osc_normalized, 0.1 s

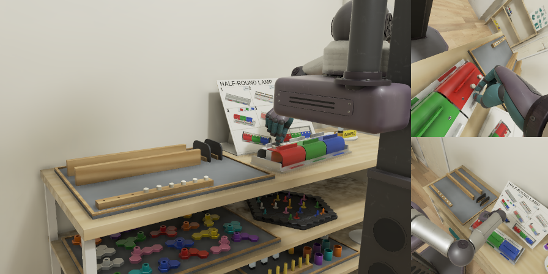R 458 -170 78, 18 1 -98, -30 95 -5, 0, tips 16 34 124, 16 54 126, 6 44 67, -10 41 60, -21 40 54. Base. Camera -451 721 369, 82 -53 -22, -55 -84 1

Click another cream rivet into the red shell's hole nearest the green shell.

[-0.003, -0.025, 0.003, 0.001, 0.000, -0.021, 1.00, 0.003, -0.011, 0.002, 0.000, 0.000, 0.000, 0.000, 0.000, 0.000, 0.000, 0.000, 0.000, 0.000, 0.000, 0.000, 0.000, 0.000, 0.000]
